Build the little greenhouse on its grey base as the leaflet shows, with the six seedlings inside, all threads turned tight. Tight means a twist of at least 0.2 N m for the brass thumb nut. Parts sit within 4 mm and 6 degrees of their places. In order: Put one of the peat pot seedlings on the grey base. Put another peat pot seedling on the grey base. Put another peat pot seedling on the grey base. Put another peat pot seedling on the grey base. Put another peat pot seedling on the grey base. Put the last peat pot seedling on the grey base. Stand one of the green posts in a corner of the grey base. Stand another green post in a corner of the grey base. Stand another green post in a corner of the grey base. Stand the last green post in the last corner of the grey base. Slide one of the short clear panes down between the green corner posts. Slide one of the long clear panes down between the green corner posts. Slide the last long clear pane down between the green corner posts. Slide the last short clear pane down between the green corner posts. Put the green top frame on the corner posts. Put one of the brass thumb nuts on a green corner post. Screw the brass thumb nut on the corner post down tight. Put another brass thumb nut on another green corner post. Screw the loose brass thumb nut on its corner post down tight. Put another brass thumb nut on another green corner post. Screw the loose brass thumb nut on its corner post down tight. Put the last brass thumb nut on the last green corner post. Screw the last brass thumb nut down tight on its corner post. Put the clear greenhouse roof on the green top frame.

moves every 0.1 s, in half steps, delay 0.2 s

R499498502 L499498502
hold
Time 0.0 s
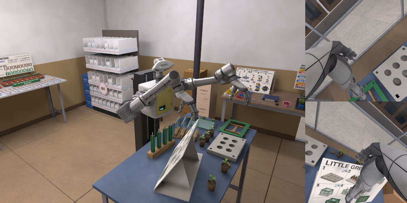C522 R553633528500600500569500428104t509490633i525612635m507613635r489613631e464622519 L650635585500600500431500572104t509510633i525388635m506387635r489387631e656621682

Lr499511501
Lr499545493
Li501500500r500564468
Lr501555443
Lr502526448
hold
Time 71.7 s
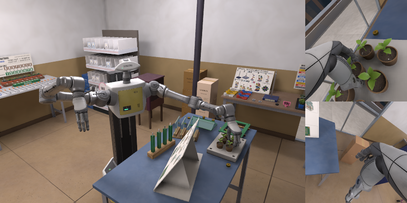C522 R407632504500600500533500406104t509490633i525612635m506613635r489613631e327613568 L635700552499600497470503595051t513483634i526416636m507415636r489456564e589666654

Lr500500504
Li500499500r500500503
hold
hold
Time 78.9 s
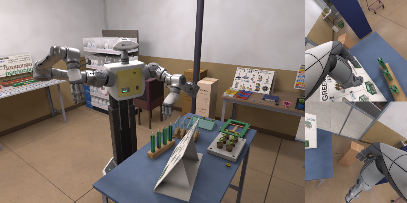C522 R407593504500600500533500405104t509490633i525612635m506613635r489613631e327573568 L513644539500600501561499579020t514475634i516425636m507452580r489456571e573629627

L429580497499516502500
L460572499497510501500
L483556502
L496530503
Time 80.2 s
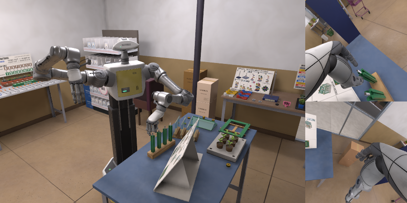C522 R407593504500600500533500405104t509490633i525612635m506613635r489613631e327573568 L499672537500600500569500572019t514474634i516424636m507453581r489457571e563645626

L501516503
hold
hold
L501498503
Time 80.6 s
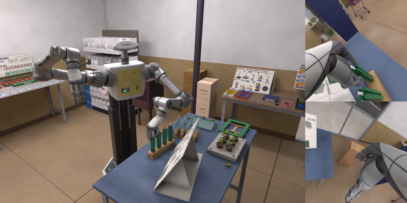C522 R407593504500600500533500406104t509490633i525612635m506613635r489613631e327573568 L499677537500600500569500572019t514474634i516424636m507453581r489457571e562648627

hold
hold
hold
L503498504
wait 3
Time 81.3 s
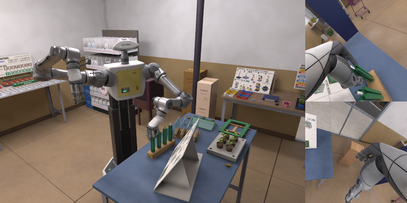C522 R407593504500600500533500406104t509490633i525612635m506613635r489613631e327573568 L499677537500600500569500572019t514474634i516424636m507453581r489457571e562648627

Lt501496500i500504500
Lt501494500i500505500
Li500505500
Lt501495500i500506500
Lt501496500i500506500
Lt500496500i500506500
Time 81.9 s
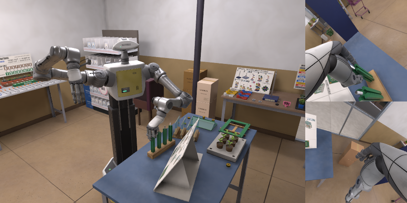C522 R407593504500600500533500405104t509490633i525612635m506613635r489613631e327573568 L499677537500600500569500572011t515469634i517429636m507453581r489457571e562648627

Lt501496500i501506500
Lt500497499i500504499m500500499
Lt500492497i501508497m500500497r500500498
Lt501489496i502511496m500500496r500500497
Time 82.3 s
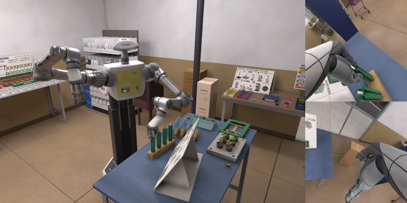C522 R407593504500600500533500405104t509490633i525612635m506613635r489613631e327573568 L499677537500600500569500572007t516466635i517433636m507453581r489457571e562648627

Lt501489497r500500497
Lt501488497m500500497r500500497
Lt501489497m500500497r500500497
Lt501489497m500500497r500500497
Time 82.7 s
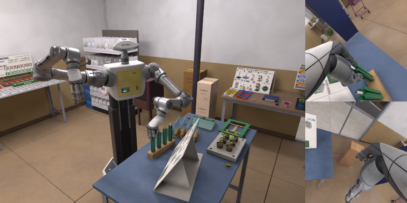C522 R407593504500600500533500406104t509490633i525612635m506613635r489613631e327573568 L499677537500600500569500572006t516466634i517435636m507453577r489457568e562648627

Lt501489497i501511497m500500497r500500497
L501488503
L501470503t501489497m500500497r500499497
L501454503
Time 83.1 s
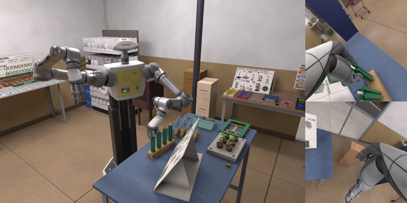C522 R407593504500600500533500405104t509490633i525612635m506613635r489613631e327573568 L499676537500600500569500572006t516466634i517435636m507453573r489456564e562647627

L501440503t501489497m500500497r500499497
L501420503
L501394503t501489497m500499497r500499498
L504380505502498501500
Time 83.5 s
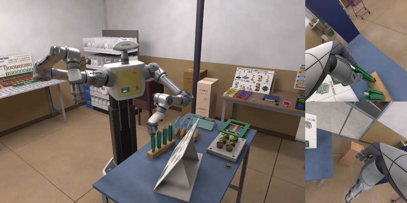C522 R407593504500600500533500405104t509490633i525612635m506613635r489613631e327573568 L499664537500600500569501572006t516466634i517435636m507453570r489455561e564641624

L515376510502496501500
L534386518500488500500
L557402525500478500500
L581422535500470500500
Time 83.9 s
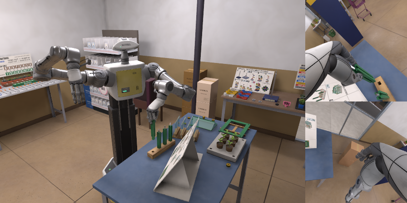C522 R407593503500600500533500406104t509490633i525612635m506613635r489613631e327573568 L503638538500600500566500575006t516466634i517435636m507452568r489455560e568626620

L603444545500464500500
L616464550502458501500
L623480551502454501500
L624494551501454498500
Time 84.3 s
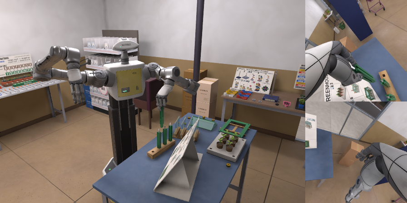C522 R407593504500600500533500406104t509490633i525612635m506613635r489613631e327573568 L520626545499600499548501588006t516466634i517435636m507452568r489455560e579620632

L623506553501454498500
L623512553503454499500
L623518553503454499500
L623520553501454498500
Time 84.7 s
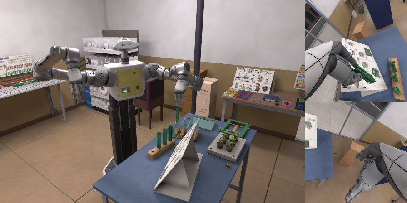C522 R407593504500600500533500406104t509490633i525612635m506613635r489613631e327573568 L550626557499600500510501599006t516466634i517435636m507452568r489455560e589620651

L623522553501454498500
L623524553501454498500
L623526553501454498500
L622528552501454498500
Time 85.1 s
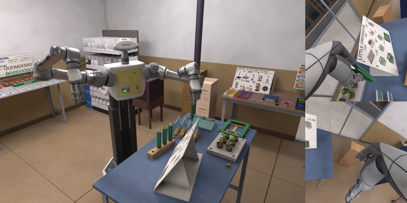C522 R407593504500600500533500406104t509490633i525612635m506613635r489613631e327573568 L573630567499600500480500598006t516466634i517435636m507452568r489455560e594621669

L620532551501456498500
L620540551501456498500
L618546550501456498500
L613556548501458498500
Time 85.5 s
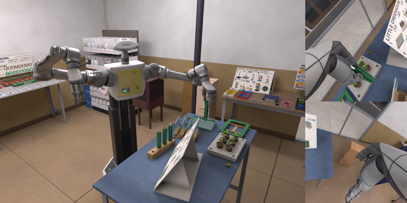C522 R407593504500600500533500406104t509490633i525612635m506613635r489613631e327573568 L600636577499600500449500586006t516466634i517435636m507452568r489455560e595622682

L607568547499460497500
L590582540499466497500
L569594532502474496500
L543592520502482496500
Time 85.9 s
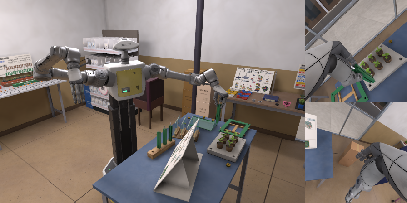C522 R407593504500600500533500406104t509490633i525612635m506613635r489613631e327573568 L625651588499600499424500565006t516466634i517435636m507452568r489455560e594627690

L519576510
L504548505
L498522504
hold
